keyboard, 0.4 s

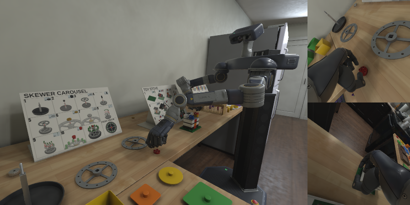R 304 280 1025, 0 100 1, 72 0 -69, 11, tips 17 29 107, 17 66 108, 6 43 74, -10 40 66, -22 39 59. L 24 347 615, 1 100 -1, 83 0 55, 11, tips 17 -28 106, 18 -66 108, 7 -43 74, -10 -40 67, -21 -39 60. Base. Camera 373, 1 21 98, 100 -2 0

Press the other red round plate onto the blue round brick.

R> x1 L> d1 f17 s1 i1
